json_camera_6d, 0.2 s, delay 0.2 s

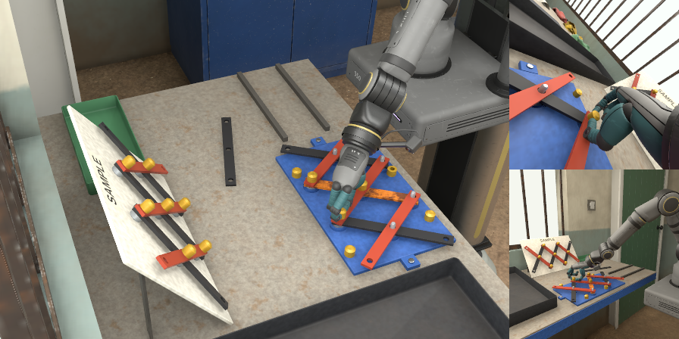R 140 77 1130, -15 88 46, -50 33 -80, 3, tips 14 29 89, 14 53 94, 6 37 55. Base. Camera 830, 2 -75 -66
{"arm": {"position": [0.140, 0.077, 1.130], "rotation": [0.852, 0.350, -0.390, -0.502, 0.331, -0.799], "gripper": 0.003, "thumb": [0.014, 0.029, 0.089], "index": [0.014, 0.053, 0.094], "middle": [0.006, 0.037, 0.055]}, "base": [0.000, 0.000, 0.000]}

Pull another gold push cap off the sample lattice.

{"arm": {"position": [0.140, 0.078, 1.132], "rotation": [0.852, 0.357, -0.383, -0.502, 0.350, -0.791], "gripper": 0.000, "thumb": [0.017, 0.045, 0.080], "index": [0.019, 0.030, 0.077], "middle": [0.006, 0.038, 0.052]}, "base": [0.000, 0.000, 0.000]}
